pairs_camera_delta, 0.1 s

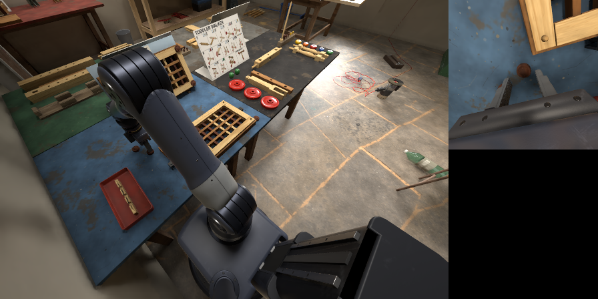R -362 -17 749, 0 57 82, 74 55 -38, 50. Base. Head -46 56. Camera 664, 0 -56 -83

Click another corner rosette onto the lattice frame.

position x=+0 y=+4 z=+6 | base forward=+0 left=+0 turn_left=+0.0
